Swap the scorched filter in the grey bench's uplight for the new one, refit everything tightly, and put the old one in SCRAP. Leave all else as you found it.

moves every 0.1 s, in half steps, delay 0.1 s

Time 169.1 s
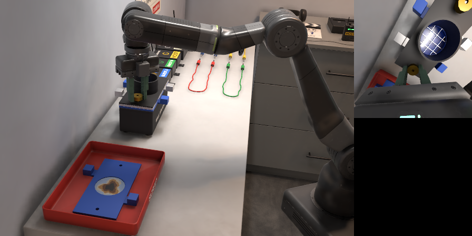C529 R478631514500600500589500546028e569573497

R502500500500608500500
R502500500500610500500
R502500500500612500500
R502500500500612500500
R504500501500610500500
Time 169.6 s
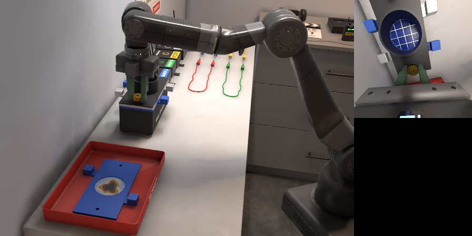C529 R478631514500600500590500455028e569573497

R504500501500610500500
R504500501500612500500
R504500501500612500500
R504500501500612498500
R504500501500612498500
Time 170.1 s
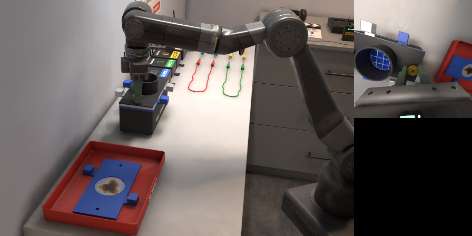C529 R477631514500600500507500400028e569572497

R504500501500612500500
R504500499500610500500
R504500499500610500500
R504500499500612500500
R504500499500612500500
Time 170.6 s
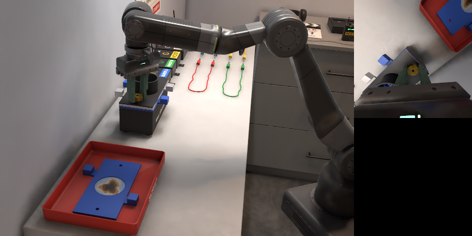C529 R477631514500600500417500444028e569572497

R504500499500612500500
R504500499500610500500
R504500499500610500500
R502500498500612500500
R502500498500612500500
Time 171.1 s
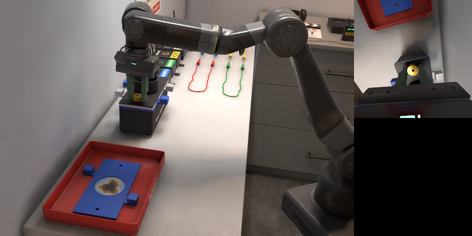C529 R478631514500600500410500544028e569572497

R502500498500612500500
R502500498500604500500
R502500498500564500500
R502500498500522500500
hold
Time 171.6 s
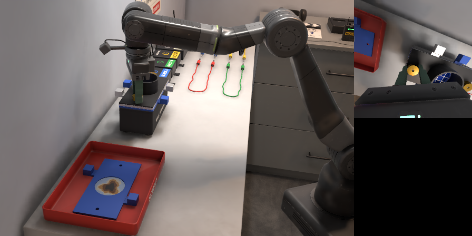C529 R478631514500600500479500598028e569573497

hold
R502500498500500500510
R502500498500500500508
hold
hold
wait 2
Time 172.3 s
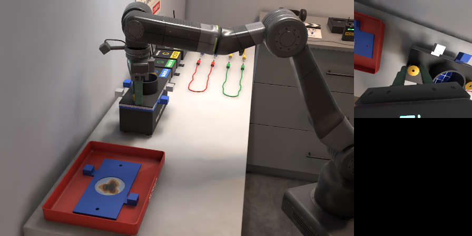C529 R478631513500600500481500598036e569573497

R502498500500474500500
R502498500500430500500
R502498500500400500500
R502498500500390500500
R502498500500390500500
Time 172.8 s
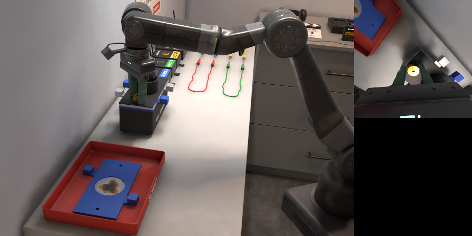C529 R478631513500600500432500573036e569573497

R502498500500390500500
R502498500500388500500
R502498500500388500500
R502498500500388500500
R502498500498390500500
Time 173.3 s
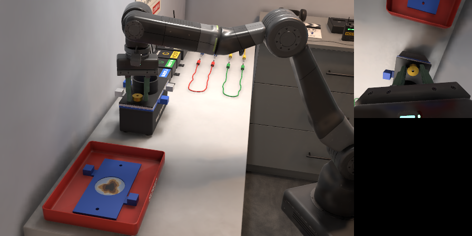C529 R478631513500600500402500478036e569573497

R502498500500390500500
R502498500500388500500
R502498500500388500500
R502500500500390500500
R502500500500390500500
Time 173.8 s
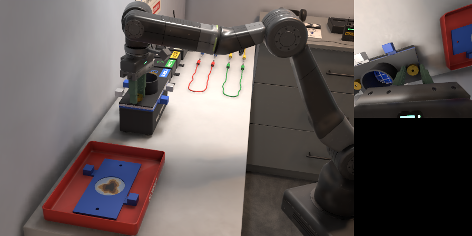C529 R477631514500600500470500405036e569573497

R502498500500388500500
R502498500500388500500
R502498500500388500500
R502498500500390500500
R502500500500390500500
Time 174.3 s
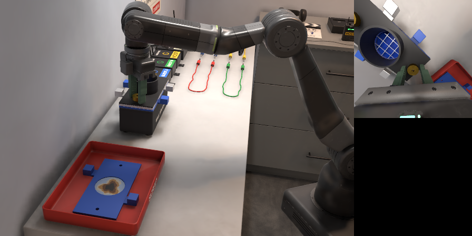C529 R477631514500600500568500426036e569573497

R502500498500388500500
R502498498500388500500
R502498500500390500500
R502498500500390500500
R502498500500414502500
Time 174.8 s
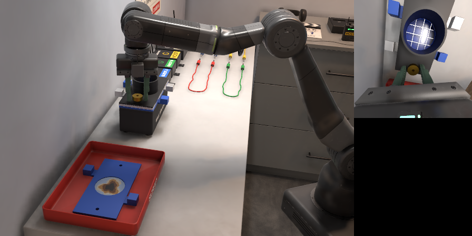C529 R477631514501600500598499521036e569573497

R502498500500458502500
hold
hold
R502498500500500500464
hold
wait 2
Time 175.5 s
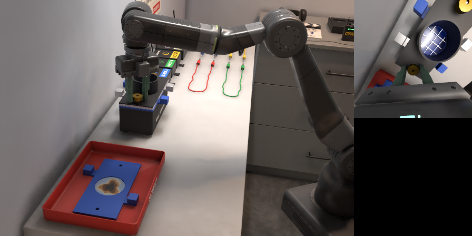C529 R477631514500600500588500548036e569573497

hold
R502500498
R502500498500508500500
R502500498500546500500
R502500498500588500500
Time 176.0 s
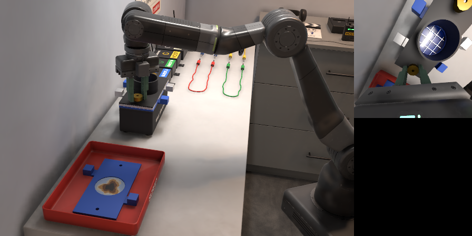C529 R477631514500600500591500542029e569573497

R502500498500608500500
R502500500500610500500
R502500500500610500500
R502500500500612500500
R502500500500612500500
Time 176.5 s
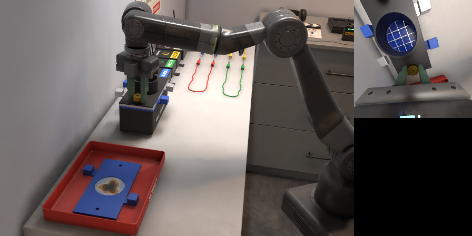C529 R478631514500600500585500447029e569573497

R502500500500612500500
R502500500500612500500
R502500500500610500500
R502500500500610500500
R502500500500612500500
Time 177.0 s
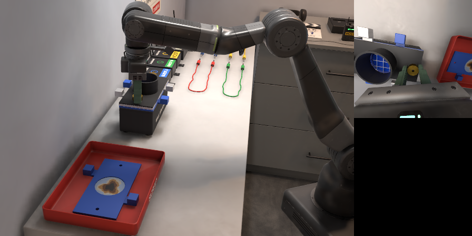C529 R478631514500600500496500400029e569573497

R502500500500612500500
R502500500500612500500
R502500500500612500500
R502500500500610500500
R502500500500610500500
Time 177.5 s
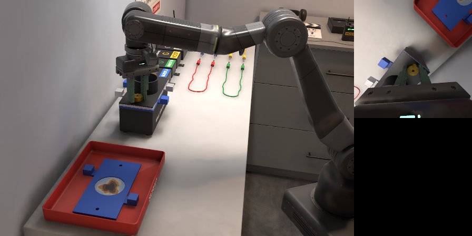C529 R478631514500600500411500453029e569573497

R502500500500612500500
R502500500500612500500
R502500500500612500500
R502500500500612500500
R502500500500610500500
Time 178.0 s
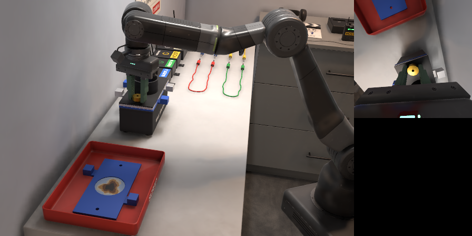C529 R477631514500600500415500553029e569573497

R502500500500610500500
R502500500500604500500
R502500500500566500500
hold
hold
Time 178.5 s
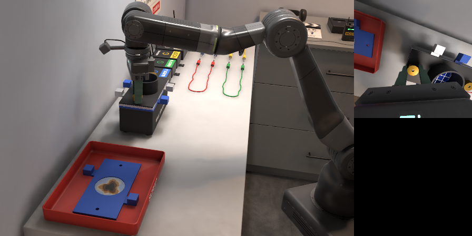C529 R477631514500600500480500598029e569573497

R502500500500500500500
R502500500500500500510
R502500498500500500508
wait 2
R502500500500492500500
R502498500500454500500
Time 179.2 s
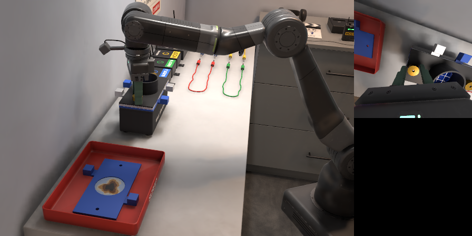C529 R477631513500600500479500598037e569573497

R502498500500412500500
R502498500500394500500
R502498500500390500500
R502498500500388500500
R502498500500388500500
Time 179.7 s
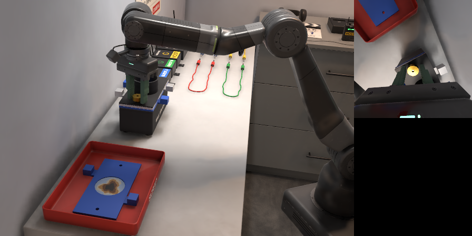C529 R477631513500600500413500549037e569573497

R502498500500388500500
R502498500500390500500
R504498501498390500500
R504498501498388500500
R502498500500388500500
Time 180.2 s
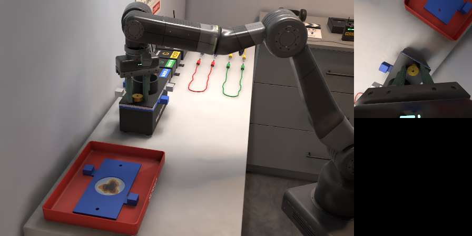C529 R478631514500600500414500449037e569573497

R502498498500390500500
R502500498500390500500
R502500500500388500500
R502498500500388500500
R502498500500390500500
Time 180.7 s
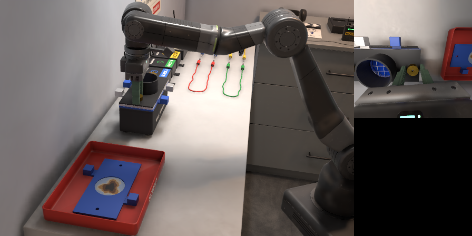C529 R478631514500600500501500400037e569573497

R502498500500390500500
R502498500500388500500
R502498500500388500500
R502500500500388500500
R502500500500390500500
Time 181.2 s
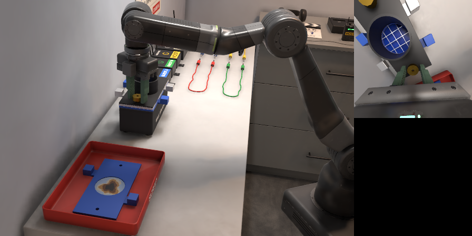C529 R478631514500600500587500451037e569573497

R502498500500390500500
R502498500500388500500
R502498498500396500500
R502498498500436500500
R502498500500476502500
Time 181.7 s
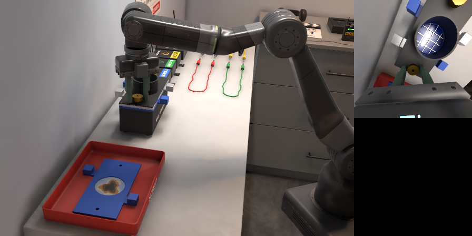C529 R478631513500600501590499545037e569573497

hold
hold
R502500500500502500463
hold
hold
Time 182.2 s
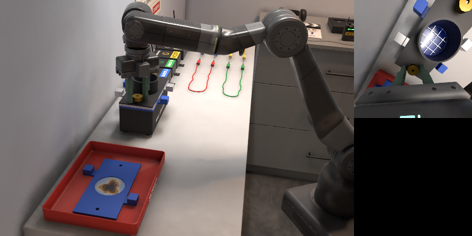C529 R478631514500600500588500548037e569573497

hold
hold
hold
R502498498500508500500
R502498498500546500500
R502498500500588500500
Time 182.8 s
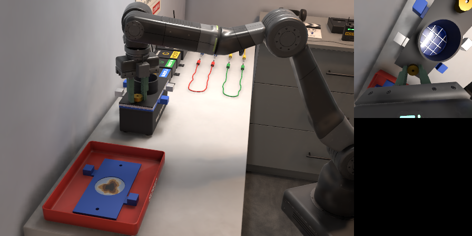C529 R478631514500600500589500546028e569573497

R502498500500606500500
R502498500500610500500
R502498500500612500500
R502498500500612500500
R502498500500612500500
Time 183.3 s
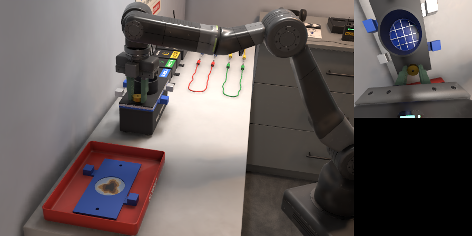C529 R478631514500600500590500456028e569573497

R502498500500612500500
R502498500500610500500
R502498500500610500500
R502498500500612500500
R502498500500612500500
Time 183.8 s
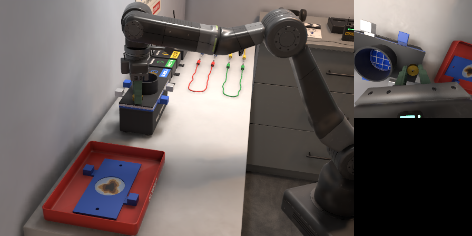C529 R478632514500600500507500400028e569573497

R502498500500612500500
R502498500500612500500
R502498500500610500500
R502498500500610500500
R502498500500612500500
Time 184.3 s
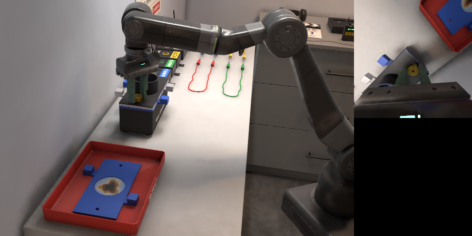C529 R478632514500600500417500444028e569573497

R502498500500612500500
R502498500500612500500
R502498500500612500500
R502498500500610500500
R502498500500610500500
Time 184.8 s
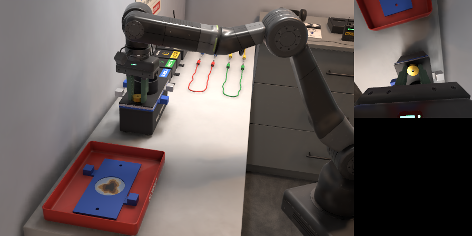C529 R478632514500600500410500544028e569573497

R502498500500612500500
R502498500500604500500
R502498500500564500500
R502498500500524500500
hold
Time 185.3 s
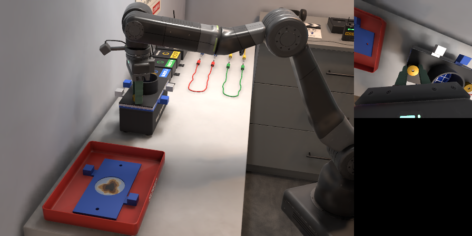C529 R478632514500600500478500598028e569572497

hold
R502498500500500500510
R502498500500500500509
hold
hold
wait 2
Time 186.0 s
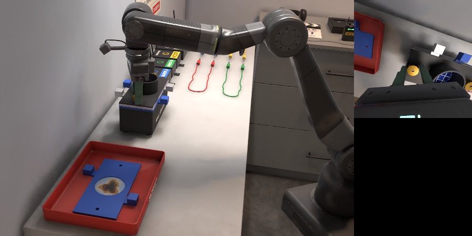C529 R478632514500600500481500598037e569572497

R502500500500492500500
R502500498500452500500
R502498498500412500500
R502498500500394500500
R502498500500390500500
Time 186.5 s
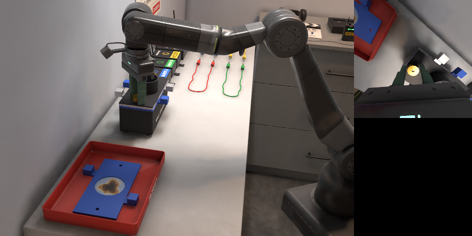C529 R478632514500600500440500580037e569573497

R502498500500388500500
R502498500500388500500
R502498500500388500500
R502498500500388500500
R502498498500390500500
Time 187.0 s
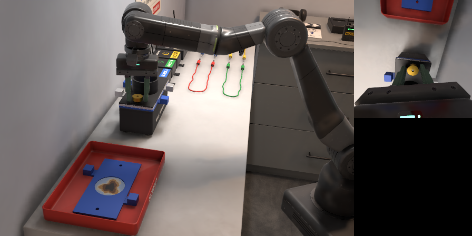C529 R477631514500600500401500488037e569573497

R502500498500390500500
R502500500500388500500
R502498500500388500500
R502498500500390500500
R502498500500390500500
